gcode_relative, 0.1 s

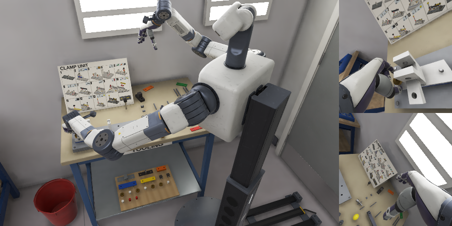R 592 -73 462, 0 0 -100, 100 0 0, 96, tips 15 -12 123, 21 106 124, 4 106 125, -13 107 122, -28 104 102. L 693 379 58, 1 0 -100, -97 23 -1, 20, tips 15 -22 125, 15 -72 125, 6 -43 74, -10 -40 66, -21 -40 59. Base. Camera -319 777 1015, 51 -58 -63, -74 -67 2

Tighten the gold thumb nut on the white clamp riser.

T2 G91 G1 X-0.8 Y0.4 Z0.1 A-0.7 B0.0 C2.5 S20.7
